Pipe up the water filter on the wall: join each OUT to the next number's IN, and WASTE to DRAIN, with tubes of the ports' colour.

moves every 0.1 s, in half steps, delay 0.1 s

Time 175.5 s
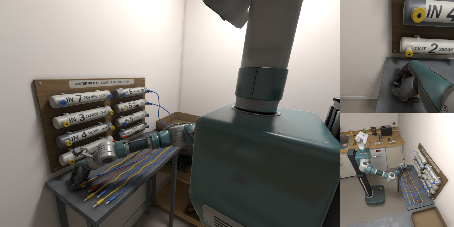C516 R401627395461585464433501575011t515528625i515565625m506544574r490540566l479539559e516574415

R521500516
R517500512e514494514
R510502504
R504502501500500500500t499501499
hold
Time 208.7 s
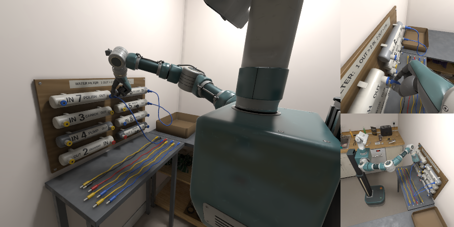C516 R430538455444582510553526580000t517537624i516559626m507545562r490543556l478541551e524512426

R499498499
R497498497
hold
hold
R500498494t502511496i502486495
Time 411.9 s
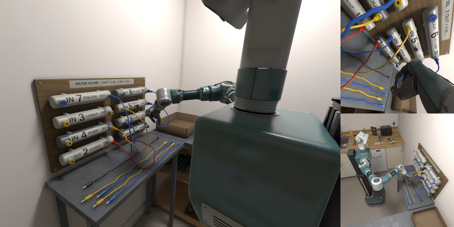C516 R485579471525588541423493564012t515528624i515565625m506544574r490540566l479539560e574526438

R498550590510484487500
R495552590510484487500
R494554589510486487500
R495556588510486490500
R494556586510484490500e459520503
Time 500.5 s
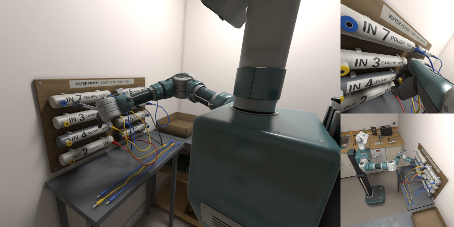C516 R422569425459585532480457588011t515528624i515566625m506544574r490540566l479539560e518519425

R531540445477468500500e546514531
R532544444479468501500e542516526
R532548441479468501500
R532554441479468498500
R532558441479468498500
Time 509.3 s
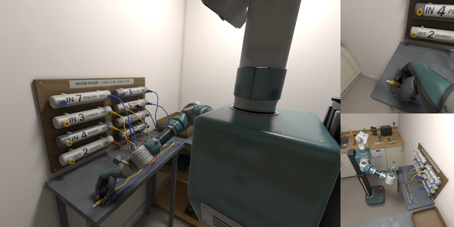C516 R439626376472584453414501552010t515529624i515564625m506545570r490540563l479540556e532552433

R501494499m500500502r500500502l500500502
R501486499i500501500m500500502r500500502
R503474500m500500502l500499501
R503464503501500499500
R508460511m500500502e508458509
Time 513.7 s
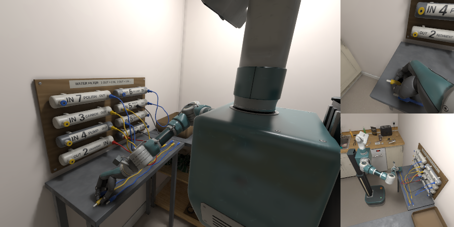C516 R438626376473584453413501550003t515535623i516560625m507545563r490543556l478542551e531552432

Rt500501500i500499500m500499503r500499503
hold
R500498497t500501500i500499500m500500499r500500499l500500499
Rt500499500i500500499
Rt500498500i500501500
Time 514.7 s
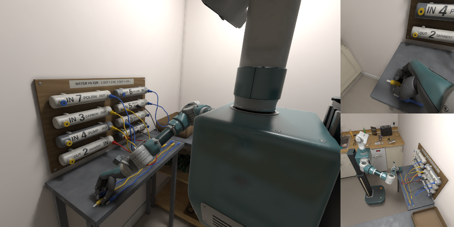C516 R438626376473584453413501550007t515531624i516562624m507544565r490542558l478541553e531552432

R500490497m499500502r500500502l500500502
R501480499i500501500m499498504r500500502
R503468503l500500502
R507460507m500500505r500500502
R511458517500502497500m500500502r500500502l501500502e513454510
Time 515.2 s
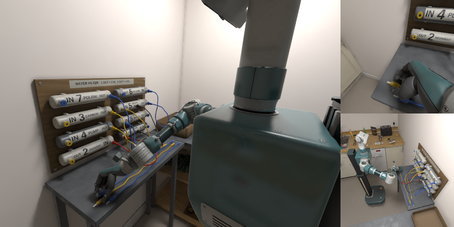C516 R439621376473584453414501550011t515528625i515566625m506542572r490541563l478540557e533547434

R514462523499502496500m500501502r500500502e515450510
R512470521
R512478516r500499501l500499501
R507488507499500499500
Rr500499501
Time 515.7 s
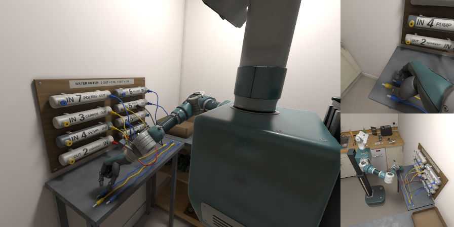C516 R442613381474584453414502551012t515528625i515566625m506543574r490541565l479540559e537539436

hold
hold
R496512490503498500500
R490524481
R486536474503498503500
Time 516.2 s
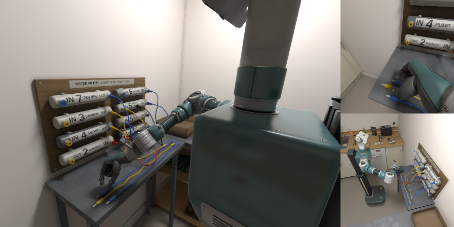C516 R442614381475584453414503551012t515528625i515566625m506543574r490540566l478539559e536539435

R485540473501498504500
R488542479503498503500
R493538484501498501500e485530490
R499532493
R500522497
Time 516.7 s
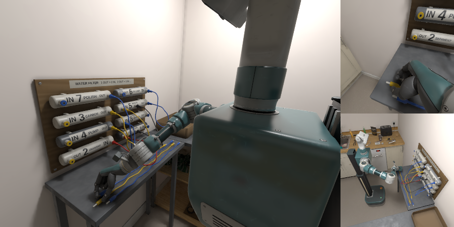C516 R438624376475585454413501549012t515528625i515566625m506543574r490540566l478539559e531549433

R500510497
hold
R500504497
hold
Rt499501500i499500500
Rt499505500i500495500
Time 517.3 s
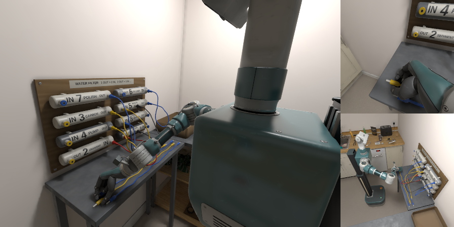C516 R438627376474585453413501549011t516528625i515566625m506543574r490540566l478539559e531552432

hold
Rt499506500i500495500
Rt499506500i500495500
R501502499t499506499i501495500
Rt499507499i501494500
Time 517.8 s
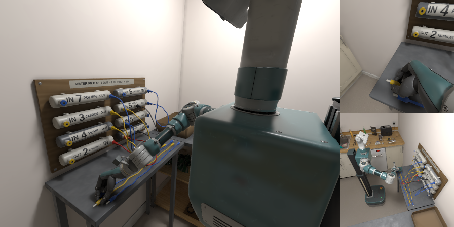C516 R438627376474584453413500549003t516534625i515560626m506543574r490540566l478539559e531552432

Rt499505498i501496498
Rt500509497i501492497m500500498r500500498l501500499
Rt500513495i502488495m500500497r500500497l501500497
R500502497t500513496m500500497
Rm500500497r500500497l501500497
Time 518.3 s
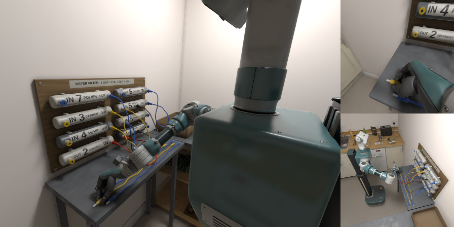C516 R438627376474585453413500549001t516535624i516559625m506544572r490540564l479539557e531552432

Rm500500497r500500497
Rm500500497r500500497l501501498
Rm500500497r500500497l500500498
hold
Rm500500497r500501497l500500498
hold
Rm500500497
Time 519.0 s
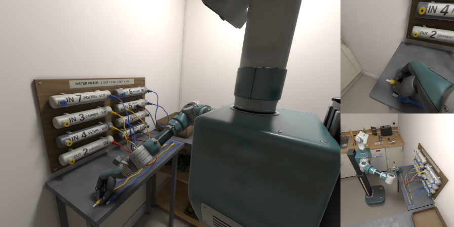C516 R438627376474585453413501549001t516536624i516559625m506544566r491540558l479539553e531552432

Rm500501498r499501499l500501499
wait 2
Rt500511496i501489496m500501499r500501499l500501499
hold
R500498497t501511497i501490497m500500499r500502499
R501496499l500501500
R501494499t501509498i501492498
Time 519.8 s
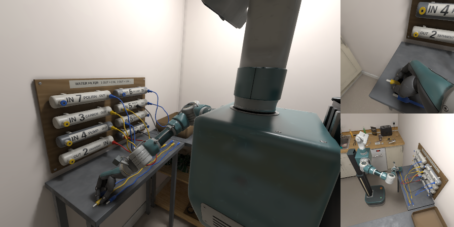C516 R438627376474585453413501549002t516535624i516559625m506545563r490542556l478541551e531552432

Rt501505498i501494498m500500501r500500501l500500501
Rt500504499i501495499m500499503r500499502l501499502
Rm500499504r500499503l501499503
Rr500499503l501499502
Rt501509497i501491497r500499501
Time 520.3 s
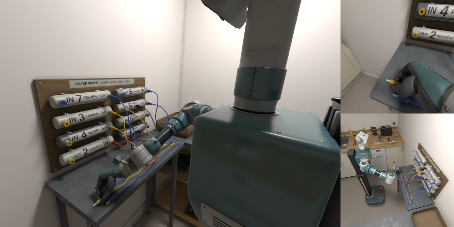C516 R438626376474585453413501549002t516535625i516559626m507544565r490542558l479541553e531551432

Rt501510497m500500499r500500499l500500499
R501498499t501511497i501490497m500501498r500501498l500501498
Rm500500497r500501498
R500494497m500501498r499501498
R500488497
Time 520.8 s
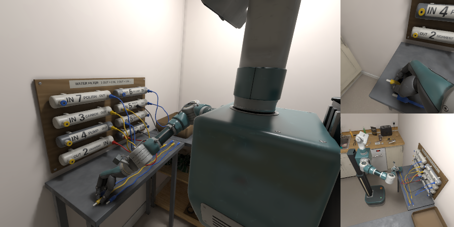C516 R438626376474585453413501549001t516535625i516559626m507545564r490543557l478541552e531551433

R500478497500502500500
R500470497500506500500
R499466499500510500500e500480503
R499468501499512499500e499482501
R496474501497516500500e497490500
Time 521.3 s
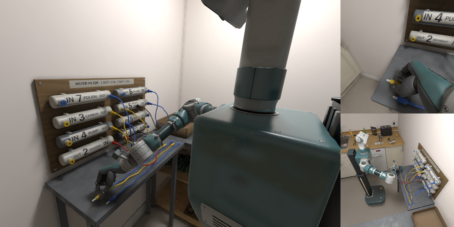C516 R438620377472584454415500552002t516536625i516559626m507545563r489543557l478542552e532547433

R491478505497520500500e496498499
R487480507497522500500
R484482510497524500500
R483484511497526500500
R481484512497526500500
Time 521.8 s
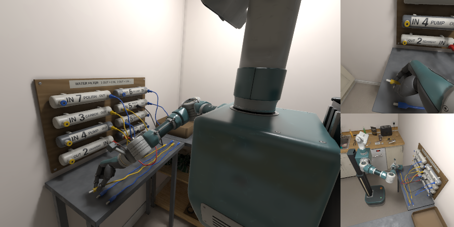C516 R435614379464583458426502567002t516536625i516559626m507545563r489543557l478542552e530547433

R481486512497526500500i502489496m500500499l500500499
R481488512497526500500
R481488512497526500500e480498491
R481488512497526500500
R481488512499526499500
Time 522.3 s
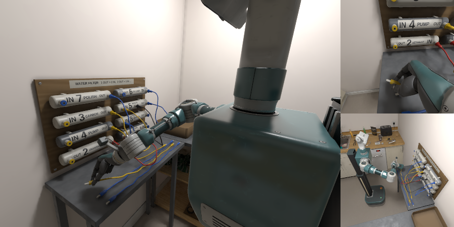C516 R430610384455582465444505583002t516535625i516558626m507545563r489543556l478542551e526548431

R483490511499526499500
R483490511499526499500
R483490511497526497500
R483490511499526496500e473498484
R481490510500526497500e473496484
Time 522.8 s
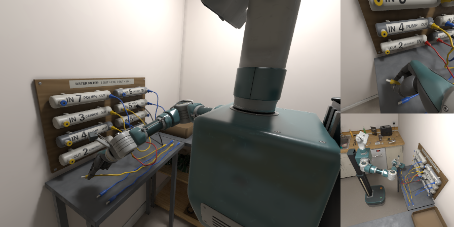C516 R424607388448582475468508594002t516535625i516558626m507545563r489543556l478542551e518549426

R483492508499526499500e471496481
R484494510497526497500
R484492510499526496500
R483494508499526496500
R484496507497526497500
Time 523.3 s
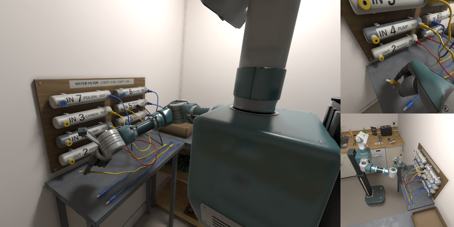C516 R420606392446583486490510599002t516535625i516559626m507545563r489543556l478542551e512548422

R486498508497526497500
R484496510499526499500
R484498510499526499500
R484500507499526499500e472498474
R484500507499526499500e474500473
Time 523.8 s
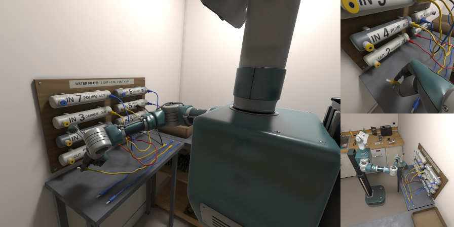C516 R416605396446584497514513598002t516535625i516559626m507545563r489543556l478542551e505550416

R484500507499526499500e476506473
R486502508499526501500e475508471
R484504507499524501500
R484502507500522500500
R484502507500520500500
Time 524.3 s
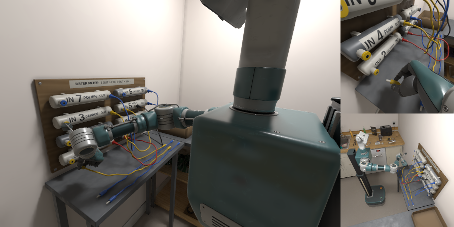C516 R411606399446584508537515592002t516535625i516559626m507545563r489543556l478542551e499551409

R484500507499518501500
R483500505499516501500
R483498508500514500500
R484498507500512500500
R484498507500508500500t502510497
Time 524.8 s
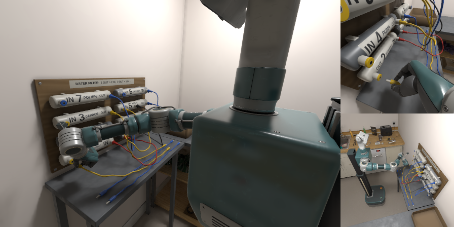C516 R407606402448584516551516585002t516535625i516559626m507545563r489543556l478542551e494552402

R490500504500506500500
hold
hold
R501498499
hold
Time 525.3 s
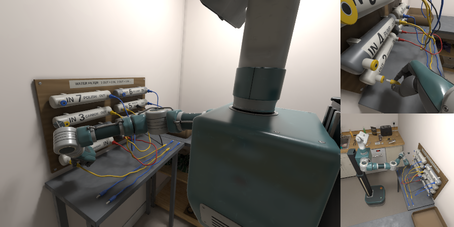C516 R405606403449584518555516582002t516535625i516558626m507545563r489543556l478542551e491552399

hold
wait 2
R497500500
R493500501
R493500498
R494498497
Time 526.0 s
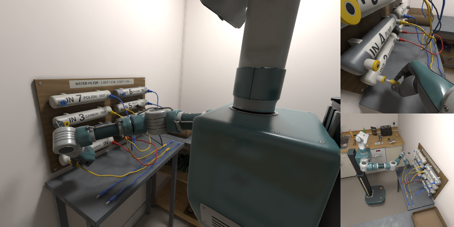C516 R403607403449584518555516582002t516535625i516558626m507545563r489543556l478542551e491552398

R499498499
hold
hold
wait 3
R499500499
R497500500
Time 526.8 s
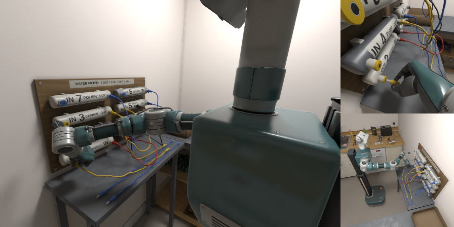C516 R403607403449584518555516582002t516535625i516558626m507545563r489543556l478542551e491552397

R497500500
R499498501t503510497
hold
R500496500
hold
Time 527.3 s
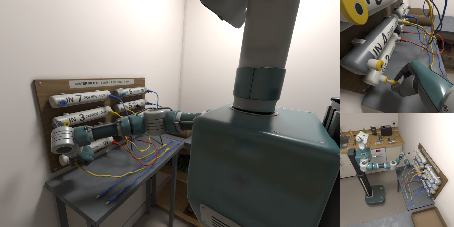C516 R402607404449584518555516582002t517535625i516558626m507545563r489543556l478542551e490552397

R501496499
R501496499
hold
hold
hold
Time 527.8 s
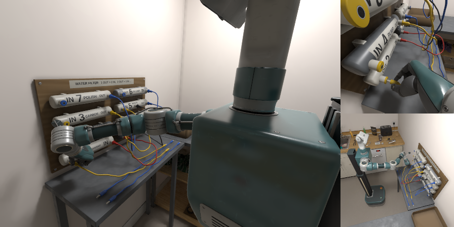C516 R402606404449584518555516582002t517535625i516558626m507545563r489543556l478542551e490552397

hold
R500498497t502510497i501491497
R499496499
R497496500
R497498500t501509497m500500501
R497498500i501492497l501500501
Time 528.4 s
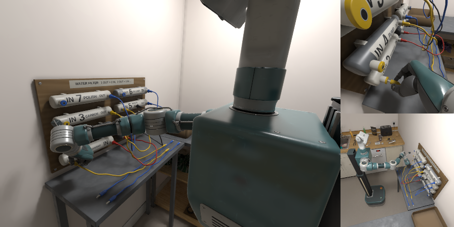C516 R401606404449584518555516582002t517535625i516559626m507545563r489543556l478542551e490552396

R496500501t502510497i501490497
Rt503512497i502488496
R497500500t503513496i502486495m500500499
Rt504514496i503484495l500500499
Rt504515495i503483494
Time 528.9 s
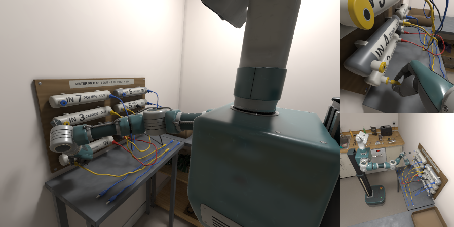C516 R401606405449584518555516582001t516536625i516559626m507545563r489543556l478542552e489552396

Rt504516494
hold
R499498499t504520492i504480491
Rt505530486i506470484m500499501l501500501
Rt505533484i505466481
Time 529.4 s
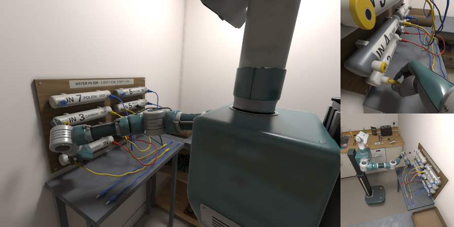C516 R401606405449584518555516582000t517537624i520558626m507545563r489543556l478542551e489552395

R496498499i503466480
R496500499t506530486i505470484m500501499
R494500500t506526489i505475488r500500499l500500499
R491502503t507529487i506472486
R490502504t507532484i507469483
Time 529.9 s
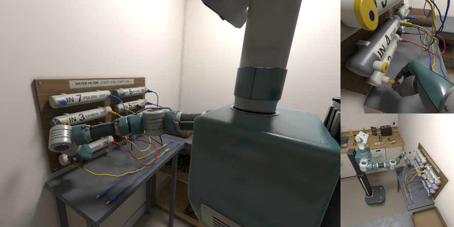C516 R400606405449584518555516582000t515537624i516558625m507545562r490543556l478542551e489552394

R490502504t507533483i507467482
R487502504
R486502505t508533484
hold
R491502503
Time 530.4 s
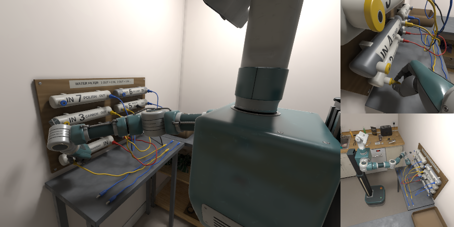C516 R398606406450584518555516582000t514538624i516558625m507545562r490543556l478542550e488552392

hold
hold
R496502499t507525489i505474488
R499502499t503509497i502491497
R500502497t500499500i500501500
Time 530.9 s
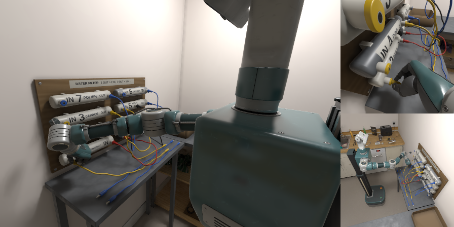C516 R399606406449584518555516582000t515538624i516558625m507545562r490543556l478542550e488552392

R504498496t500499500
R511492492t500498500i500501500e504488513
R521484491499498499500t500498500i500501500e512486524
R537476492497492494500t500494500i499504499m500500502r500499501l500499501
R548472498497486489500t500493500i499505499m500497504r500499502l500499503
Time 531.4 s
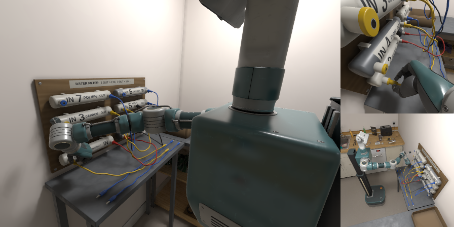C516 R401603405450585517554516583004t514534624i516561626m507545562r490543556l478541550e489550396

R562470507499480484500t501495500m500497506r500498506l501498506
R572470514499476482500m500499504r500499504
R582468521500474477500m500500504
R589468526500472475500r501498503l501500502e560466568
R594468529502472476500r501498503
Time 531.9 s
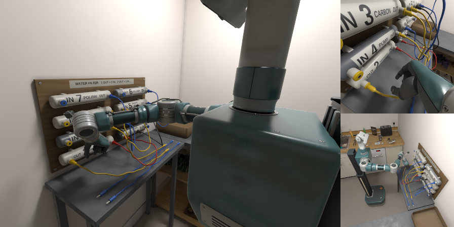C516 R420596408461592507538509592011t515529624i515566625m507543569r490541561l478539556e501545413

R597470532503472475500m499500502r500499503l500500502
R597472534505472473500m499500502l500500502
R595474536505472473500m500500502r500501501e577470551
R594476540505472476500m500500502r500501501e583466545
R594478543506472475500r500501501
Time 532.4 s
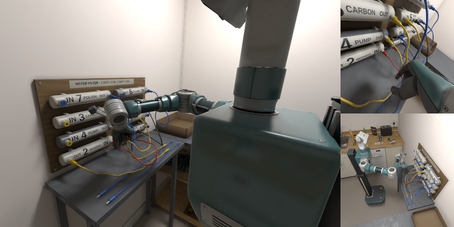C516 R447588417482598502514500599011t515529624i515566625m506542572r490540565l479539559e521537429

R592482547508472476500m500501502
R588484548506472477500r500500501
R587488553506472477500e596482524
R585490557508472476500e594482517
R584494561508474476500e599488513
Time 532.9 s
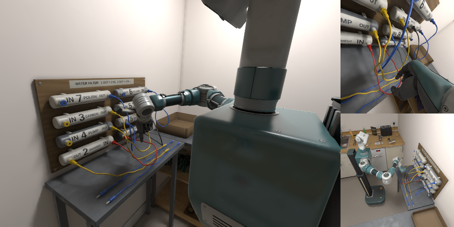C516 R472584431502600506487494599011t515529624i515566625m507543574r490540566l479539559e546531438

R579498565508474476500
R574504571508472476500
R566510575508472476500
R559516579508472476500
R551522579510472476500e565506493
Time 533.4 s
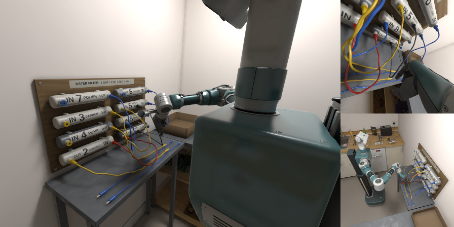C516 R493585450522596515461494592011t515529624i515566625m507543574r490540566l479539559e571530439

R538530580512474475500e541504494
R524536582512474475500
R508544584512474475500
R498550582513474476500
R486558578513476476500
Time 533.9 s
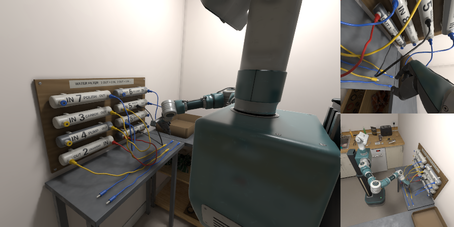C516 R501596476539586533437499578011t515529624i515566625m507543574r490540566l479539559e578533438

R476558570515478478500
R473556556515480480500
R477550542513482485500e455514505
R484544527510486490500
R491536511509490495500
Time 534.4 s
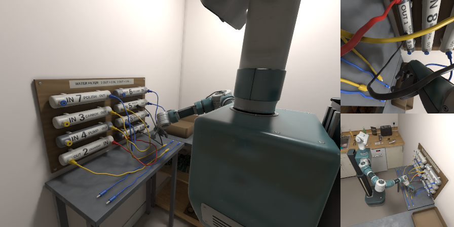C516 R497609491547575548426504567011t515529624i515566625m507543574r490540566l479539559e568537440

R497522500506494497500
hold
hold
hold
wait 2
R504508510t500504500i500497500
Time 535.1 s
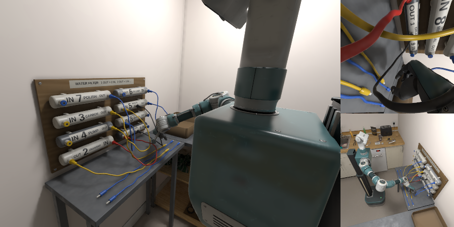C516 R496613492546572552423503564011t515529624i515566625m507543574r490540566l479539559e565539440

R511518523501502501500
R515528533503502503500t500504500i500497500
R516532537501502504500t500504500i500497500
R514536531t500504500i500497500
R508536520503500503500t500504500i501496500
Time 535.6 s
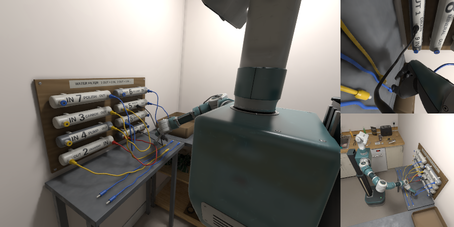C516 R499620500546573551424501565004t515534624i515562625m507543574r490540566l479539559e565542440

R504532507t500504500
R500522500t500504500i501496500e486510500
R500510497500500500500t500504500e489502500
Rt500504500i500497500
Rt500504500i500496500
